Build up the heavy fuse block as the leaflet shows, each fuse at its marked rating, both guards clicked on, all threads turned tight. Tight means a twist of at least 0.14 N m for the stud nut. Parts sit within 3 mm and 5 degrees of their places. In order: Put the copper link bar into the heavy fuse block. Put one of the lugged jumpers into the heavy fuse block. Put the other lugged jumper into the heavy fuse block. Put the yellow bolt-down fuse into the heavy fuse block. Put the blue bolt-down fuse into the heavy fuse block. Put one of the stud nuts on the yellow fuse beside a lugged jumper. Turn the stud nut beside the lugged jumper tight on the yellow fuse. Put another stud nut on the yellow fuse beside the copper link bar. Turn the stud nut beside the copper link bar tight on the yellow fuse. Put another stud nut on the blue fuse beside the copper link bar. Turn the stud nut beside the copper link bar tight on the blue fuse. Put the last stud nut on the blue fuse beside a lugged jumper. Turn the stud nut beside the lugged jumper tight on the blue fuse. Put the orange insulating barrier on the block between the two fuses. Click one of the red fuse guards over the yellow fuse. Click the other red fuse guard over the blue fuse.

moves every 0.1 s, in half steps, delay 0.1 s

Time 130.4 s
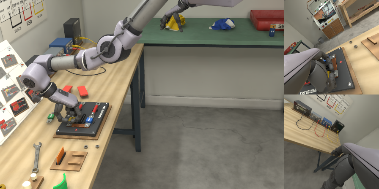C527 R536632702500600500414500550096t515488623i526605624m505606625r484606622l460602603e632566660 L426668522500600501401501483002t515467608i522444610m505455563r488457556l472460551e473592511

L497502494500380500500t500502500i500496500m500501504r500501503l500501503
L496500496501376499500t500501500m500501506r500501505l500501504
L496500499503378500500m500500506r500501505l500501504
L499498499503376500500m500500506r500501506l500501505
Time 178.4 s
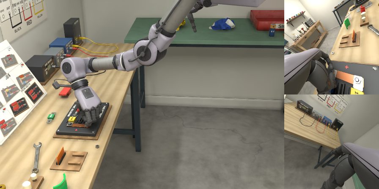C527 R554632700500600500414500550096t515488623i526605624m505606625r484606622l460602603e650567658 L443669518500600500444500583001t515466609i522444610m505456574r489460566l473462559e503598521

L501504499500616500500t501495498m500500497r500500498l500500498
L500504497500622500500t501494498i500504498m500500497r500500497
L500502497500624500500m500500497l500499498
L500502497499624501500r500500498
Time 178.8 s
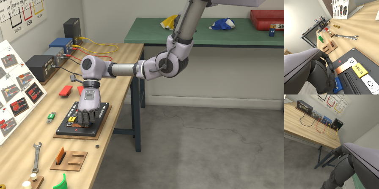C527 R555632700500600500414500550096t515488623i526605624m505606625r484606622l460602603e650567658 L442669518500600501521499598001t515466608i522444609m505456571r489460563l473462557e521607516

L499502499499626501500
L497504497500624500500t501493497i499506497m500500498r500499498l500500498
L497504497500624500500
L499502499501622501500t502492497i500507497m500500498r500499498
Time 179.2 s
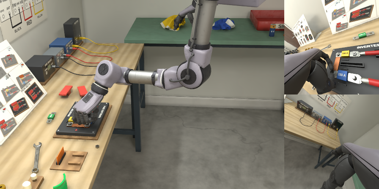C527 R555632700500600500414500550096t515488623i526605624m505606625r484606622l460602603e650566658 L442669518501600500589499546001t515466608i522444609m505456569r489459561l473462555e538611502

L499502499501626501500t502491497m500500498l500499499
L497502500501624501500t502490496i499508496r500500498l500499499
L497504500500622500500
L499504501500618500500t502489495i499509495m500500498l500500499
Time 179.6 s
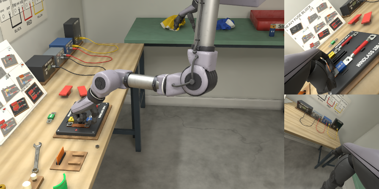C527 R555632700500600500414500550096t515488623i526605624m505606625r484606622l460602603e650566658 L441669518500600499592499462001t515466608i522444609m505456567r488459559l473461554e539609483

L499504501501616499500
L499504501501620499500t502487495i499510495m500499498r500499499l500500498
L500504503501620499500
L500502503501622499500t502486494i499511494m500499499r500499498l500499498
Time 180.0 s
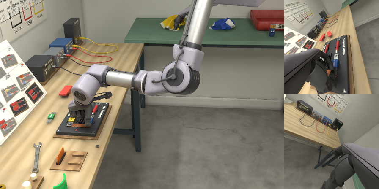C527 R555632700500600500414500550096t515488623i526605624m505606625r484606622l460602603e650567658 L441669518500600498534498406001t515466608i522444609m505456565r488458558l472461552e524602471

L500504503503624497500
L501504501503624497500
L501504501501626499500
L503504503499624499500
